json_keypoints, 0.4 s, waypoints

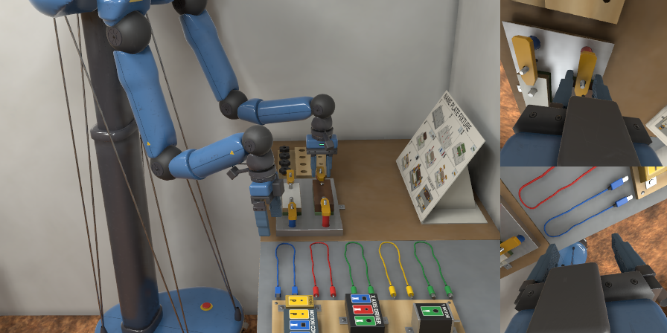R 475 -330 138, 13 -4 -99, -4 -100 4, 94. L 529 105 74, -1 0 -100, 97 24 -1, 36. Base. Camera 830 -1653 964, -26 86 -44, 96 28 -3
{"right": {"points": [459.1, -324.7, 257.3, 477.7, -272.7, 136.5, 473.0, -386.5, 140.5]}, "left": {"points": [530.3, 104.6, 194.1, 556.6, 111.2, 73.9, 502.3, 97.9, 74.3]}, "base": [0.0, 0.0, 0.000]}

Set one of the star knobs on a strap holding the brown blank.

{"right": {"points": [459.4, -324.9, 257.2, 477.9, -272.8, 136.4, 473.2, -386.6, 140.4]}, "left": {"points": [529.6, 104.0, 200.6, 556.0, 110.5, 80.4, 501.7, 97.3, 80.8]}, "base": [0.1, -0.1, 0.000]}
